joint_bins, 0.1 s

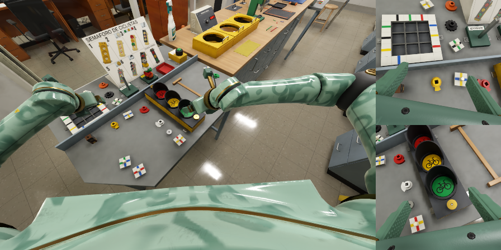R joints 81 39 -97 123 58 -72 -95, 460 -59 190, 55 35 -76, 53 -85 -1, 99. L joints 28 61 -32 122 60 -103 -80, 478 386 188, 58 28 -77, 44 -90 0, 99. Torso joints 428. Base. Camera 107 -4 591, 53 -3 -85, -6 -100 0

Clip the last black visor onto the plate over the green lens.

129 131 128 134 129 125 131 229 128 128 128 128 128 128 128 230 128 128 128 128
